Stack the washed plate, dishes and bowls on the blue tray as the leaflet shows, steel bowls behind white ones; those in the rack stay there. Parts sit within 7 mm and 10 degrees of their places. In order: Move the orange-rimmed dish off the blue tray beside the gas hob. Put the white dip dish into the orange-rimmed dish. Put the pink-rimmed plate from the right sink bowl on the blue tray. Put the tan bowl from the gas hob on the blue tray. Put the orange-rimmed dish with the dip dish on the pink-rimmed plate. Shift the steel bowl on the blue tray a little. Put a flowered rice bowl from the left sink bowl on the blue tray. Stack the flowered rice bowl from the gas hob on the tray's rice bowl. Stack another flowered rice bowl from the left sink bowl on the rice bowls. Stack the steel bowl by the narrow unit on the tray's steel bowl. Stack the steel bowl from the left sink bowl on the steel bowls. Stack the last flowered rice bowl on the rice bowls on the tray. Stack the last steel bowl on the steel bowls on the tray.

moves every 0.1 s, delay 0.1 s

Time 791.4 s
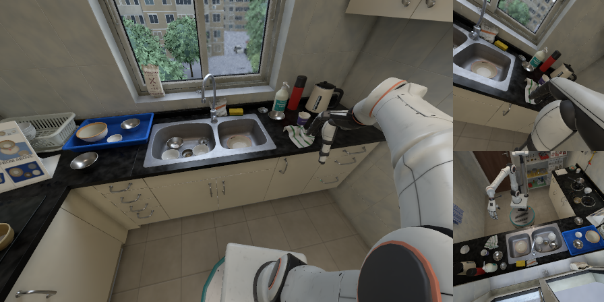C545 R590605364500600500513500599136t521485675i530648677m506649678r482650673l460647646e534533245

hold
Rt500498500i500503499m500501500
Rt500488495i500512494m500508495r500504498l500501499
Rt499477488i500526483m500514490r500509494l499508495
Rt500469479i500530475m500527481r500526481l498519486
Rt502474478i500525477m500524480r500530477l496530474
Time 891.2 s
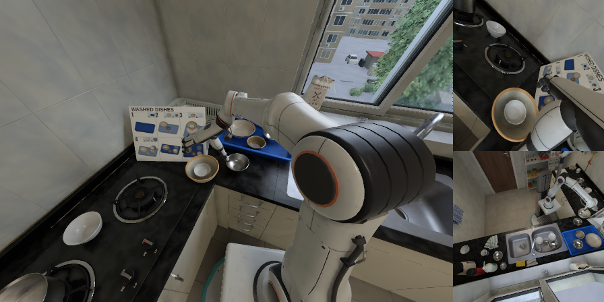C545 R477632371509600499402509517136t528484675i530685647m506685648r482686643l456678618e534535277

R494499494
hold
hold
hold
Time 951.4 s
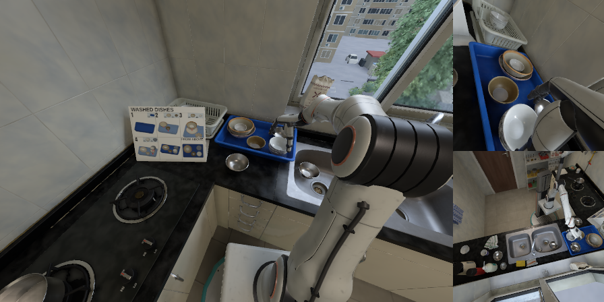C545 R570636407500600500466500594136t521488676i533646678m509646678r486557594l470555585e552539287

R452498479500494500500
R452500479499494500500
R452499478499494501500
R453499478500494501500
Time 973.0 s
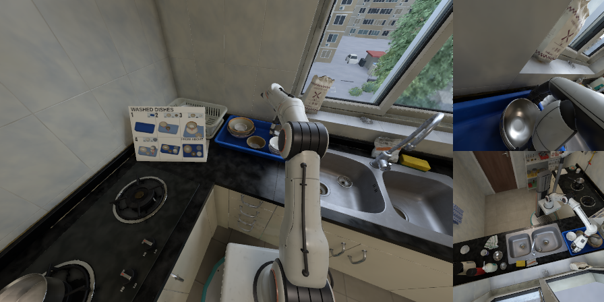C545 R585644442500600500594500534122t521495677i534639678m509638678r486561580l469559572e546566324

Rt500496500r500499507l501497508
Rm500501500r500499504l500499504
Rr500500503l500500502
Rl500500502
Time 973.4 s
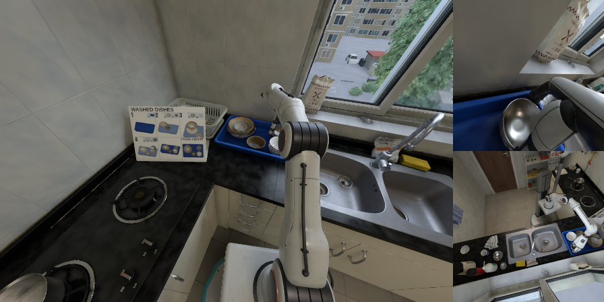C545 R585644442500600500594500534133t521490677i534643678m509644678r486559587l469556579e546566324

R501498499r500500503
Rr500500503l501500502
R500491499r500500503l501500503
R500481499
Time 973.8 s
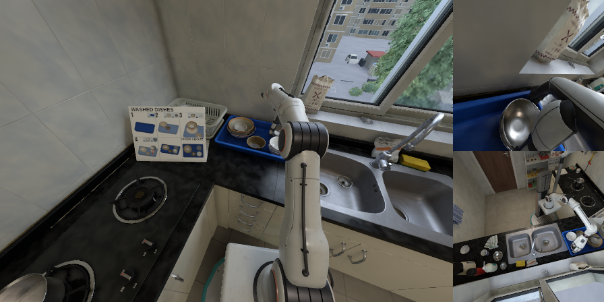C545 R585644442500600500594500533133t521490677i534643678m509644678r486558591l470556582e546566324

R501467498r500499502l500500502
R502456494
R507458482
R515472465
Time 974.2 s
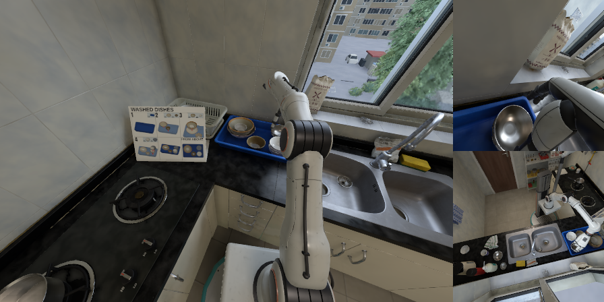C545 R585629440500600501594500534133t521490677i534643678m509644678r486557593l469556584e546563321

R521485453
R522490448
R522493447
R521496448
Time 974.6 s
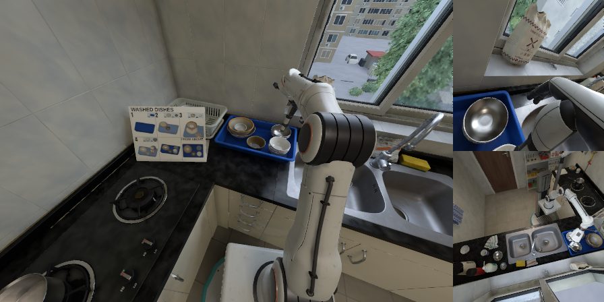C545 R594623420500600501594500534133t521490677i534643678m509644678r486557593l469556584e548548305

R521497449
R522498448
R522498448
R523499448
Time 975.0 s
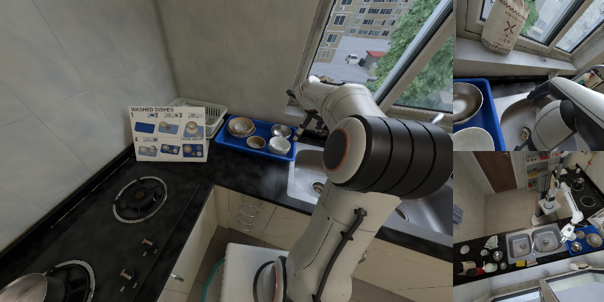C545 R603622398500600501594500534133t521490677i534643678m509644678r486557593l469556584e548538286

R524499449
R526499450
R528498452
R531498454
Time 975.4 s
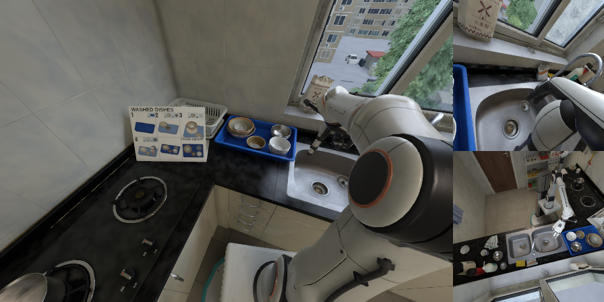C545 R614622376500600501594500534133t521490677i534643678m509644678r486557593l469556584e546533269

R534499455
R536499457
R538499460
R541499462
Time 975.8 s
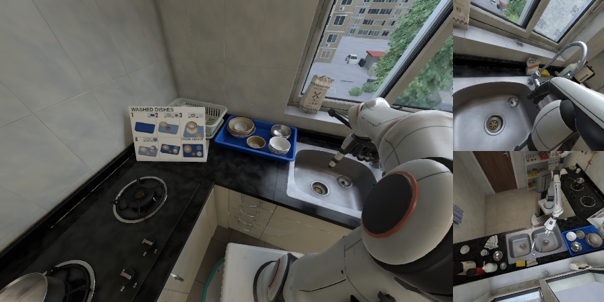C545 R629622357499600501594500534133t521490677i534643678m509644678r486557593l469556584e544532259

R544499463
R545499465
R546499468
R548500469
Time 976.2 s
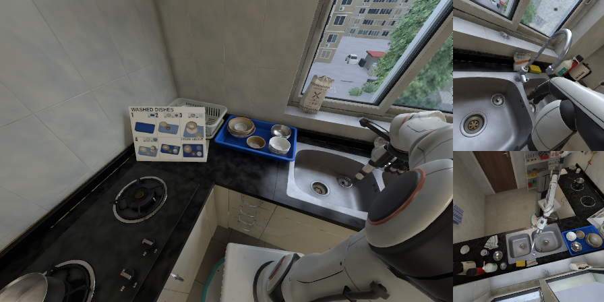C545 R648622341499600501594501534133t521490677i534643678m509644678r486557593l469556584e544532259

R548500471
R550499473
R550499476
R550500477
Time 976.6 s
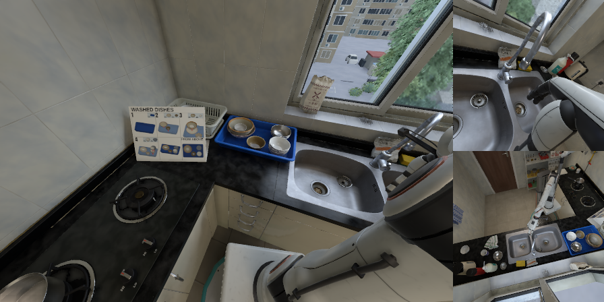C545 R670622329499600500594501534133t521490677i534643678m509644678r486557593l469556584e553533263

R552500478
R553500480
R552500482
R552499483
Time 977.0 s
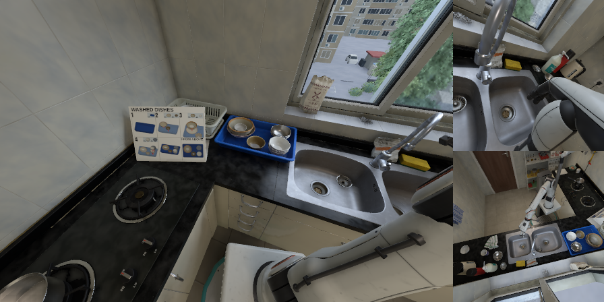C545 R692622320499600500594501534133t521490677i534643678m509644678r486557593l469556584e568537267

R552499485
R553500485
R552500485
R551499485
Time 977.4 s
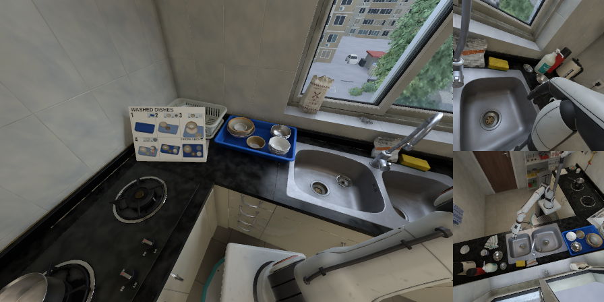C545 R715622313498600500594502534133t521490677i534643678m509644678r486557593l469556584e586546269

R544499488
R535500491
R522499495
R508499498
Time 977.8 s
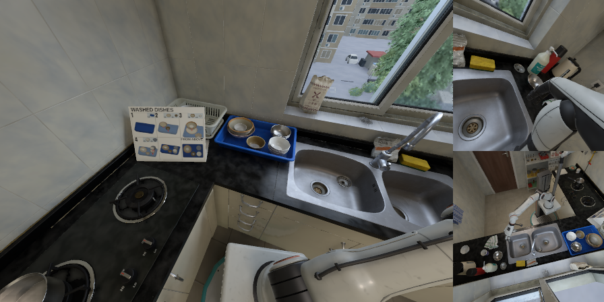C545 R733622308499600500594501534133t521490677i534643678m509644678r486557593l469556584e603560270

hold
hold
hold
hold
